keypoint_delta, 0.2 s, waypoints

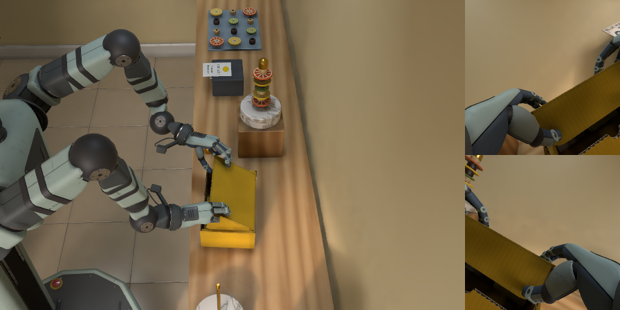R -42 1100 803, 49 77 41, 86 -50 -10, 50, tips 14 9 105, 20 72 106, 5 71 105, -8 34 53. L -38 1096 963, 44 77 -46, -86 50 1, 46, tips 13 -12 105, 20 -72 106, 5 -70 105, -9 -34 53. Base. Camera 1219, 0 74 68, 100 0 0

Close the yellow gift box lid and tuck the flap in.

R492514498538479503499489506t499506500i500497500m500495500r500500500 L492513503529485495509482496t500495499i500504499m500505499r500500499 B500500500
